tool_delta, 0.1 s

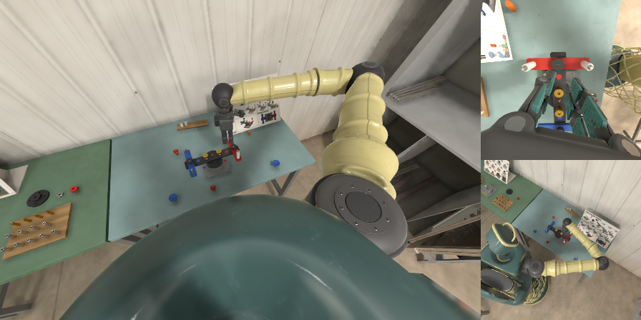R -62 592 520, 0 100 0, 8 0 -100, 29. Base. Head -33 57. Camera 800, 0 84 55, 100 0 0

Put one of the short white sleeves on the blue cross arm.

R458453500500500492500 B500500500 E500500
